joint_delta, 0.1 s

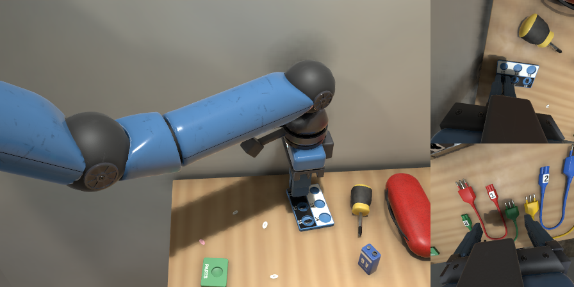R joints -30 28 76 0 -104 30, 529 44 64, 0 0 -100, 0 -100 0, 94. L joints 29 36 55 0 -91 -20, 571 490 28, 0 0 -100, 17 -99 0, 8. Torso joints 689. Camera 494 -90 737, -8 69 -72, 100 5 -6

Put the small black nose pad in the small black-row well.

R500499501500500500500 L495482588500430505540
